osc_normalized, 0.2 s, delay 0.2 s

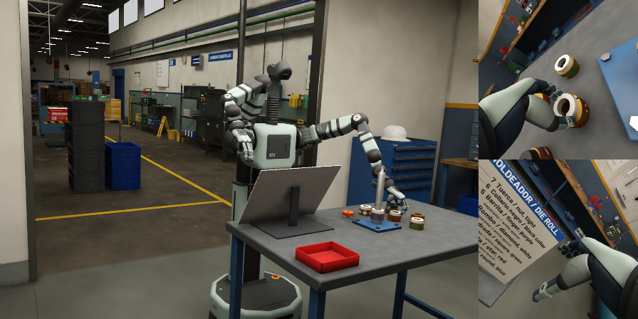R 385 -350 295, 0 0 -100, 100 0 0, 81, tips 13 -10 103, 18 89 104, 3 90 105, -11 90 102. L 575 373 44, 2 -3 -100, -87 -49 -1, 42, tips 13 -12 104, 21 -67 105, 5 -66 105, -8 -34 52. Base. Camera 1774 -1181 546, -85 50 -16, 49 87 5

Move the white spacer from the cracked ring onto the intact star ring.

[0.000, 0.000, 0.000, 0.000, 0.000, 0.000, -1.00, 0.000, 0.000, 0.000, 0.000, 0.000, 0.000, 0.000, 0.000, 0.000, 0.000, 0.000, 0.000, 0.000, 0.003, 0.050, 0.000, 0.000, 0.000, 0.31, -0.007, 0.035, 0.010, -0.001, -0.018, 0.001, -0.001, -0.018, 0.007, 0.000, 0.000, -0.007, 0.000, 0.000, 0.000]
